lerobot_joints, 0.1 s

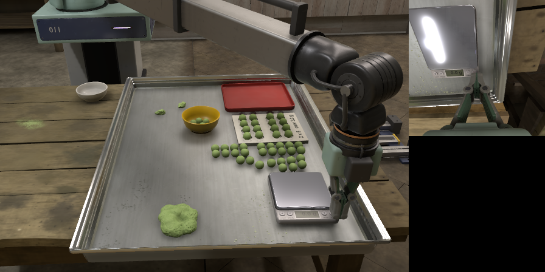R joints -35 88 279 279 0 -88 -142, 889 577 38, 0 0 -100, 5 100 0, 0. Torso joints 253. Camera 1375 340 494, -85 3 -53, 4 100 -2
{"j1.pos": -34.5, "j2.pos": 87.9, "j3.pos": 279.1, "j4.pos": 279.0, "j5.pos": 0.0, "j6.pos": -87.7, "j7.pos": -142.4, "grip.pos": 0, "t1.pos": 253.5}

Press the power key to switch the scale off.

{"j1.pos": -34.5, "j2.pos": 87.6, "j3.pos": 279.2, "j4.pos": 279.1, "j5.pos": 0.0, "j6.pos": -87.4, "j7.pos": -142.4, "grip.pos": 0, "t1.pos": 253.5}
